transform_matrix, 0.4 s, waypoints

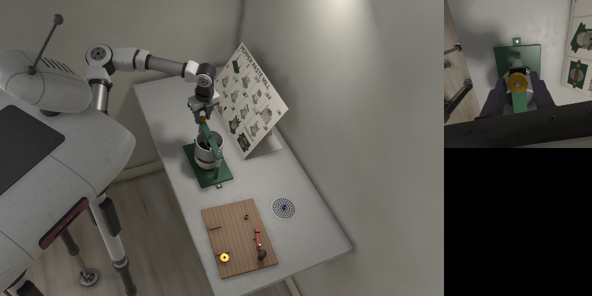R 671 -132 186, 1 1 -100, 89 -45 0, 37. Camera -199 -634 1304, 56 26 -79, 52 -85 9
matrix: 0.447 0.895 0.008 0.671 0.895 -0.447 0.006 -0.132 0.009 0.004 -1.000 0.186; gripper: 0.037

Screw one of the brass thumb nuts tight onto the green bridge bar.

matrix: -0.418 0.908 0.007 0.671 0.908 0.418 0.007 -0.132 0.003 0.010 -1.000 0.186
